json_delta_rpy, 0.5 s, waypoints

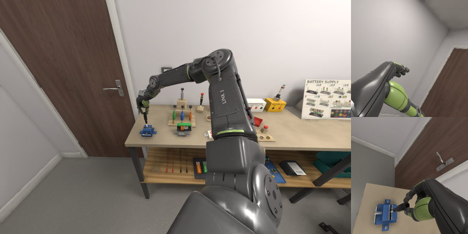R 577 -430 1016, 1 0 -100, 99 15 1, 0, tips 9 36 125, 23 57 125, 6 45 70, -9 42 62, -22 40 57. L 413 272 1334, 78 -61 -16, -62 -68 -40, 96, tips 15 12 123, 21 -106 124, 4 -106 125, -13 -107 122, -28 -104 102. Base. Head -53 35. Camera 75 -71 1394, 49 -65 -57, -80 -60 0

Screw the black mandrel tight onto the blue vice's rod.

{"right": {"position": {"x": -0.3, "y": 0.4, "z": -0.4}, "thumb": {"thumb_x": 12.7, "thumb_y": 18.5, "thumb_z": -8.4}, "index": {"index_x": -4.6, "index_y": -15.0, "index_z": -7.1}, "middle": {"middle_x": 0.0, "middle_y": -0.1, "middle_z": -0.9}, "little": {"little_x": 0.2, "little_y": 0.0, "little_z": 0.1}}, "left": {"position": {"x": -0.2, "y": 0.3, "z": 0.1}, "rotation": {"roll": 0.0, "pitch": -0.1, "yaw": 0.0}}, "base": {"forward": 0.2, "left": 0.1, "turn_left": 0.0}, "head": {"pan": 0.1, "tilt": 0.0}}
